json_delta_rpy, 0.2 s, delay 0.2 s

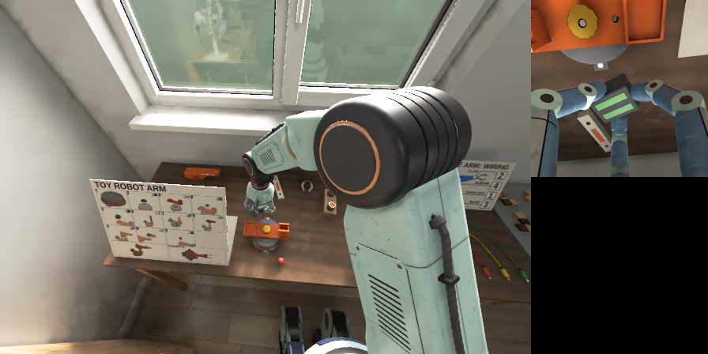R 413 256 100, 3 2 -100, 60 80 3, 31, tips 0 -24 146, 17 11 145, -23 13 146. Base. Camera 52 215 724, 62 4 -78, 6 -100 0

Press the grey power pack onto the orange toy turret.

{"arm": {"position": {"x": -9.7, "y": 3.5, "z": 3.5}, "rotation": {"roll": 0.0, "pitch": 0.3, "yaw": 7.6}, "grip": 0.11, "index": {"index_x": -0.1, "index_y": 0.0, "index_z": 1.0}}}
